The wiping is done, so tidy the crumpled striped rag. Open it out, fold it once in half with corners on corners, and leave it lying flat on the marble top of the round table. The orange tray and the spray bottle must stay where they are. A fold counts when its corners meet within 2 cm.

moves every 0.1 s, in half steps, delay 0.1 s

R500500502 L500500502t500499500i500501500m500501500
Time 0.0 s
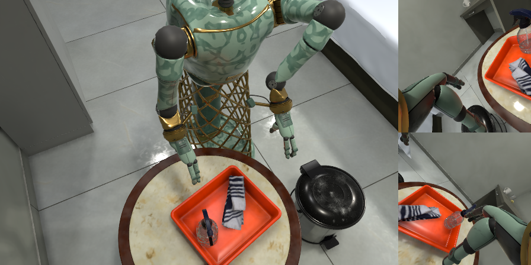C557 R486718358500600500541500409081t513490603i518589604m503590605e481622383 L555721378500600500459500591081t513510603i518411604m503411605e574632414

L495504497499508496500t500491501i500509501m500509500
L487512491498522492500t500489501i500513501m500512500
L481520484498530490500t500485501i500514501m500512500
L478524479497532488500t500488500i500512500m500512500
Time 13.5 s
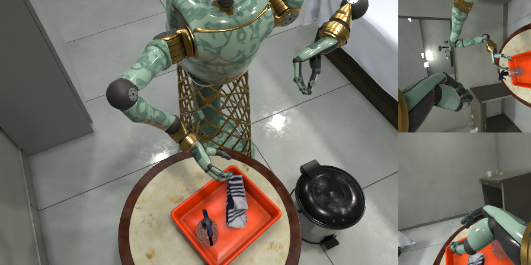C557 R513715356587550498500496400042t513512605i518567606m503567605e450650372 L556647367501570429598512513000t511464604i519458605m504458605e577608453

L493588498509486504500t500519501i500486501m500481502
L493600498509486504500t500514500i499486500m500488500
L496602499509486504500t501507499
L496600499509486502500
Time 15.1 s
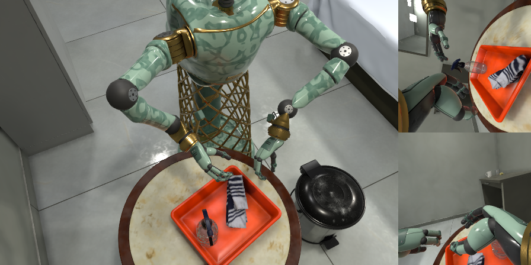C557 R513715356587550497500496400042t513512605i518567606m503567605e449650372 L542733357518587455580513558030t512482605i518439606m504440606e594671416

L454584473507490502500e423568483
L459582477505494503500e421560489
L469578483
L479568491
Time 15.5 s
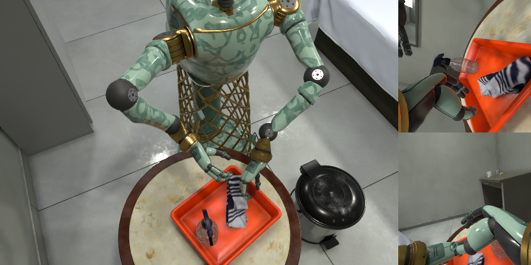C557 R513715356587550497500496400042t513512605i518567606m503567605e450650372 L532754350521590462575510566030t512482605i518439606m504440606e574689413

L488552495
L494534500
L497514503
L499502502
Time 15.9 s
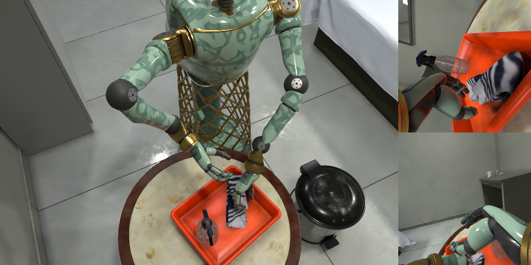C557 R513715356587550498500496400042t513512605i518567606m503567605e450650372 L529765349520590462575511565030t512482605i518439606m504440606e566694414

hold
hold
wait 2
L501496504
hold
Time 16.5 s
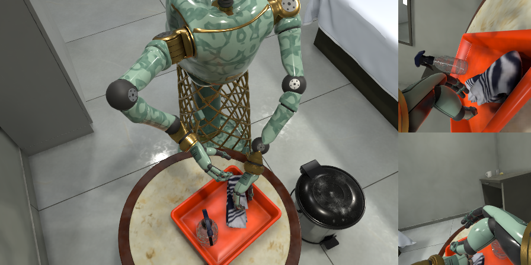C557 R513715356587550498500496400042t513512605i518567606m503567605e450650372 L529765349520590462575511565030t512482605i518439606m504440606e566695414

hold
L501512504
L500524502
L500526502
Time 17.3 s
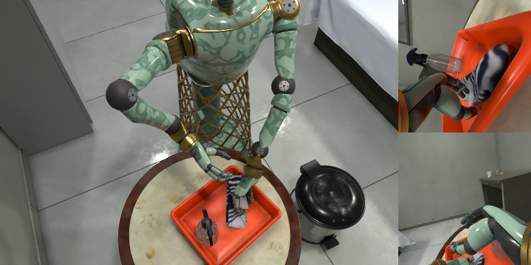C557 R513715356587550498500496400042t513512605i518567606m503567605e450650372 L529771348520590462575511565030t512482605i518439606m504440606e558698417

L493498506t500496500i500505500m500504500
L493498506t500497499i500503499m500502499
L495498503t500494499i500504499m500502500
L495496505t501489498i500507498m500504499
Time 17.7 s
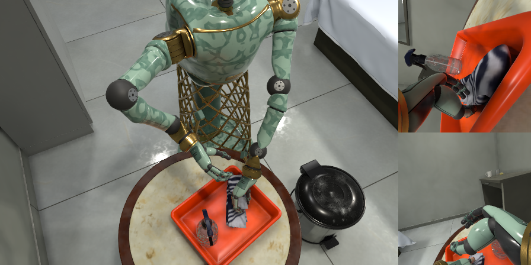C557 R513715356587550498500496400042t513512605i518567606m503567605e450650372 L528772348520590462575511565022t513478604i518443605m504443605e555699417

L497494505
L502494508
L506496509t500496499i500503500m500503500
L509496510t500497499i500503500
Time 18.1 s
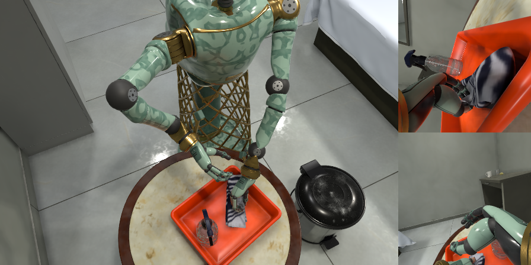C557 R513715356587550498500496400042t513512605i518567606m503567605e450650372 L527771348520590462575511565007t514468602i518450603m504446604e556699417

L507496511m500503500
Lt500497499i500503499
L501496504m500502500
L501480504
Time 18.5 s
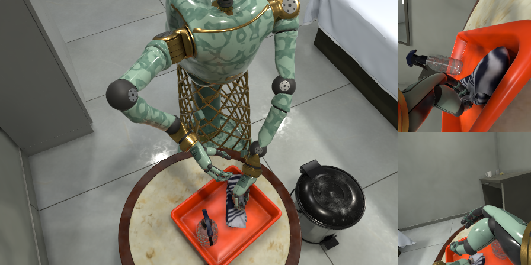C557 R513715356587550498500496400042t513512605i518567606m503567605e450650372 L528771349520590462575511565002t514466602i518452604m504449604e559698417

L501466504t500498500m500501500
L503466505i499502500
L501472506t500498500m500501500
L501484504i500503500m500502500e510496498
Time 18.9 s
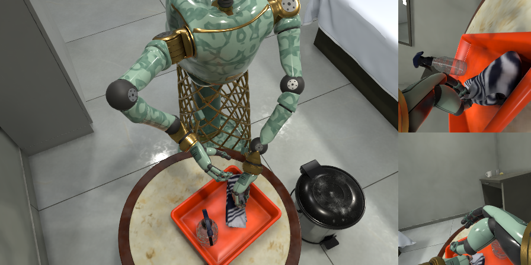C557 R513715356587550498500496400042t513512605i518567606m503567605e450650372 L528765349520590462575511565001t514465602i518453603m504451604e565695414

Lt500497499i500504499
L501498504
Lt500496499m500502499
Li500504499
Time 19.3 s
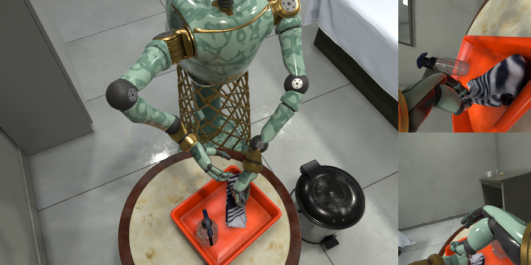C557 R513715356587550498500496400042t513512605i518567606m503567605e450650372 L528763349520590462575511565000t513465602i518453604m504452604e567694414

L501502504
L501512504
L500520502t501495498
L500522502
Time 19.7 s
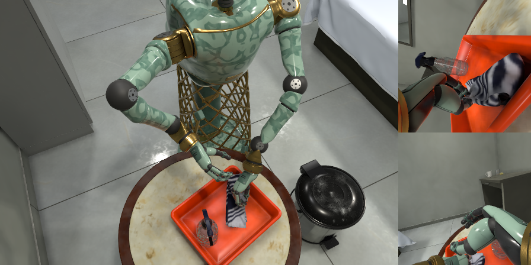C557 R513715356587550498500496400042t513512605i518567606m503567605e450650372 L528765349520590462575511565000t513465602i518454604m504454604e566695414

L499520504
L497510503t500499500i500501500m500498501
L496502499t500506501i500496500m500495501
L496500499t499511502i500493501m500492502
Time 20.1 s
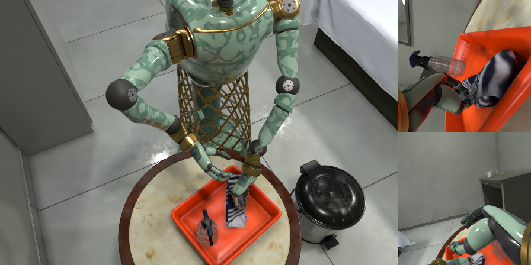C557 R513715356587550498500496400042t513512605i518567606m503567605e450650372 L527769349520590462575511565000t513465603i518453605m504453604e562697416

L496498499t500511502i500492501
L496496501i500495501
L501494504
Lt500501500
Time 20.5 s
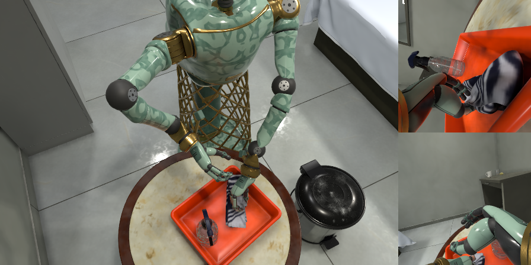C557 R513715356587550498500496400042t513512605i518567606m503567605e450650372 L526768348520590462575511565017t513476604i518446606m504446606e559697415

hold
hold
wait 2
L501496506t500496500i500505500m500505500
L504494507t500495500i500506500m500506500
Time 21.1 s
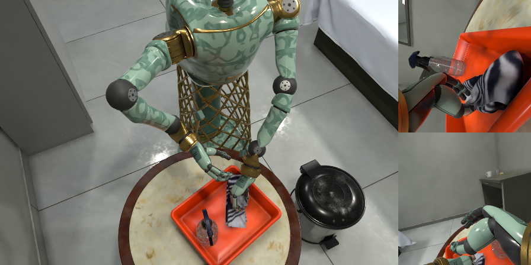C557 R513715356587550498500496400042t513512605i518567606m503567605e450650372 L526768348520590462575511565017t513476604i518446606m504446606e559697415

L506494507i500506500
L506496509t500496500i500507499m500506499
L506498509t500496500i500506500m500506500
L504498507t500496500i500506500m500505500
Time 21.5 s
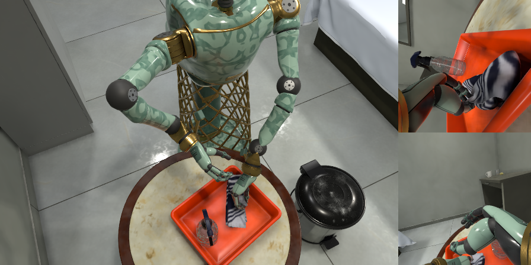C557 R513715356587550498500496400042t513512605i518567606m503567605e450650372 L527767349520590462575511565005t513471604i518453605m504453605e562697415

L503498505t500496500i500505499m500505500
Lt500496500i500506498m500506500
Lt500495500i500505498
L501496504t500494500m500504500
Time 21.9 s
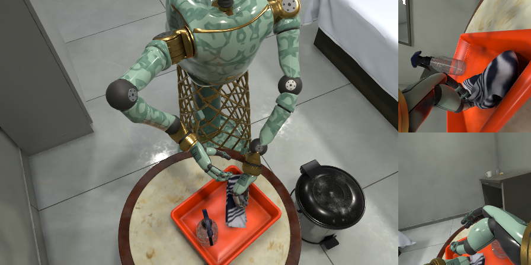C557 R513715356587550498500496400042t513512605i518567606m503567605e450650372 L528767349520590462575511565000t513468605i518457605m504459606e563697415

L501482504i499502499m500502499
L501466504t500491497i499504499m500504498
L501464504t501487495i498507497m500506497
L501472504t501485494i498510496
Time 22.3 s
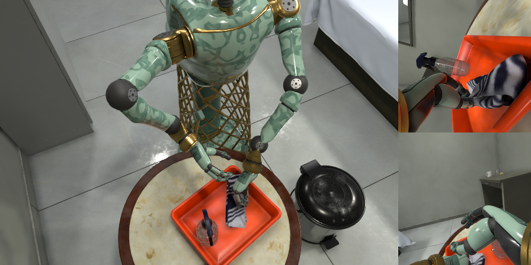C557 R513715356587550498500496400042t513512605i518567606m503567605e450650372 L528762349520590461575511565000t512467606i518457606m503460607e567694414

L501486504m501506497
hold
L501498504
hold
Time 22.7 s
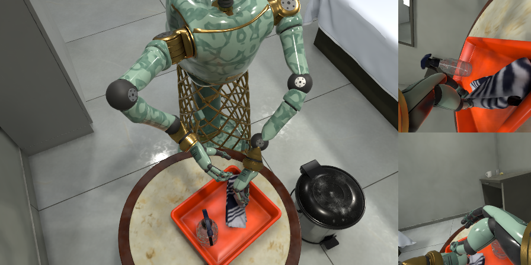C557 R513715356587550498500496400042t513512605i518567606m503567605e450650372 L528760349520590462575511565000t512467605i517458605m504461606e569691413

hold
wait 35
L510470508
L519440512e550462493
L527420516e559448495
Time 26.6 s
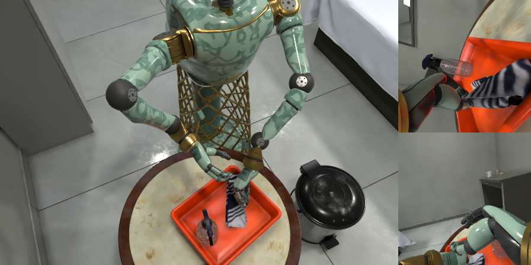C557 R513715356587550498500496400042t513512605i518567606m503567605e450650372 L529755350520590462575511565000t512468605i517458605m504461606e575687412

L530410519
L532404519
L532404519
L532404519496506499500e545426513
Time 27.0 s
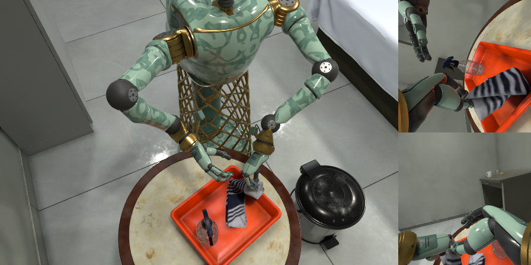C557 R513715356587550498500496400042t513512605i518567606m503567605e450650372 L535738353520590461575511565000t512468605i517458605m504461606e585675412

L530404519491512496500e545430522
L527402518491516496500e533424525
L522400515491516496500e526416528
L518400514491516496500e514414531
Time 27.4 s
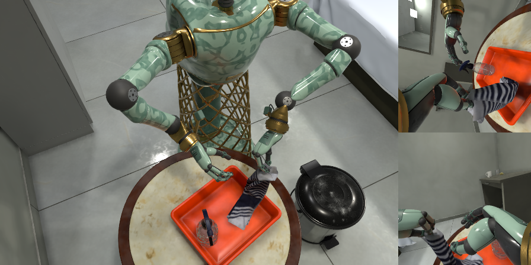C557 R513715356587550498500496400042t513512605i518567606m503567605e449650372 L541716357518588455580513558000t512468605i517458605m504461606e595658416

L514400513491516496500e501404535
L511398510491516496500e481390540
L511398510491516496500e459378548
L511400512491516496500e436380558
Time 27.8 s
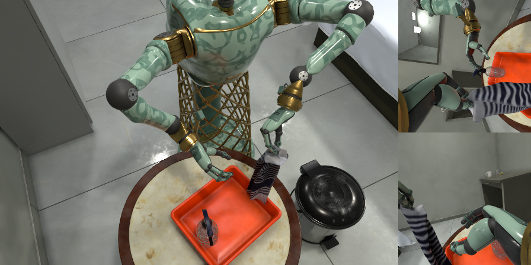C557 R513715356587550498500496400042t513512605i518567606m503567605e449650372 L544694359515584447587514547000t512468605i517458605m504461606e596637425

L514402515491514496500e421394564
L520400515489514497500e419416564
L525400518489516497500e433442561
L529408524491516496500
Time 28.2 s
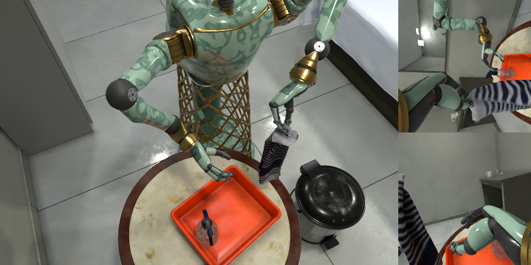C557 R513715356587549498500496400042t513512605i518567606m503567605e449650372 L547671361510579439592515535000t512468605i517458605m504461606e580613440

L529418526490516494500
L528432522490516494500
L523444517491516496500
L518460514491514496500
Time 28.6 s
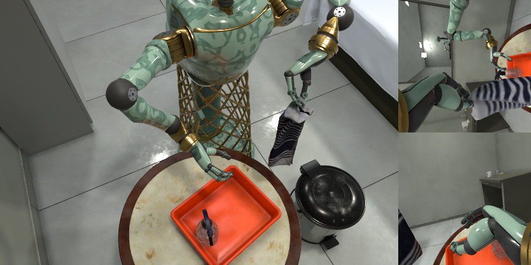C557 R513715356587550498500496400042t513512605i518567606m503567605e450650372 L553652365505574433596514522000t512468605i517458605m504461606e575608451

L513474511491514496500
L506486507
hold
hold
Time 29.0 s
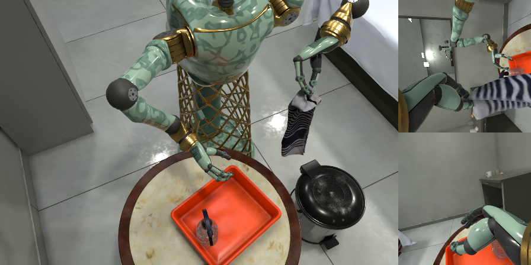C557 R513715356587550498500496400042t513512605i518567606m503567605e449650372 L556646367500570428598513512000t512468605i517458605m504461606e577608453

hold
hold
hold
L500502502
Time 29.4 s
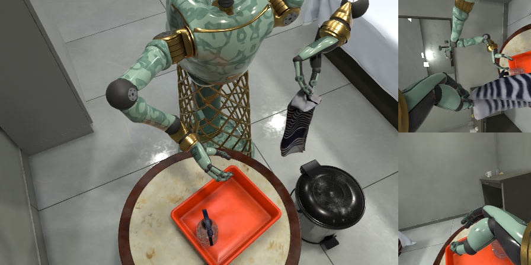C557 R513715356587550498500496400042t513512605i518567606m503567605e449650372 L556646367500570428598513513000t512467605i517458605m504461606e577608453

L500502502500502500500
hold
L501500504
hold
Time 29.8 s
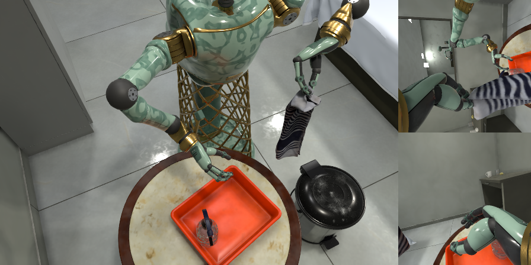C557 R513715356587550498500496400042t513512605i518567606m503567605e449650372 L556646367500570428599513512000t512467605i517458605m504461606e577608453

hold
hold
hold
hold
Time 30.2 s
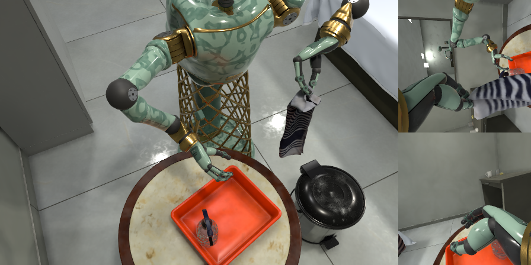C557 R513715356587550498500496400042t513512605i518567606m503567605e449650372 L556646367500570428599513512000t512467605i517458605m504461606e577608453

hold
hold
hold
hold
